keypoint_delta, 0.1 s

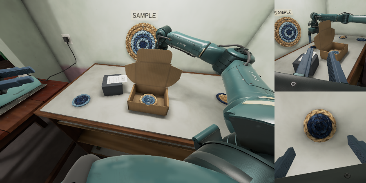R 134 296 562, 3 99 17, 98 0 -18, 108. L -338 151 249, 90 0 45, 42 33 -85, 30. Base. Camera 395, 0 66 75, 100 0 0

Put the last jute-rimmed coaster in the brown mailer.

R501502501 L500500500 B500500500
